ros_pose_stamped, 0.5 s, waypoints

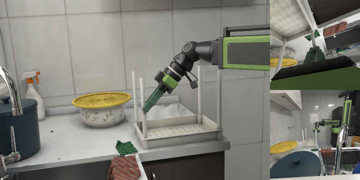R 528 449 163, 12 66 -74, -99 17 -1, 15. Camera -378 619 420, 97 -14 -20, -16 -99 -6
pose: {position: {x: 0.5282, y: 0.4488, z: 0.1629}, orientation: {x: -0.602, y: 0.714, z: 0.228, w: 0.276}}
gripper: {position: 0.0145}

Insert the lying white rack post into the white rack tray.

pose: {position: {x: 0.5281, y: 0.4498, z: 0.1599}, orientation: {x: -0.603, y: 0.715, z: 0.225, w: 0.273}}
gripper: {position: 0.0435}
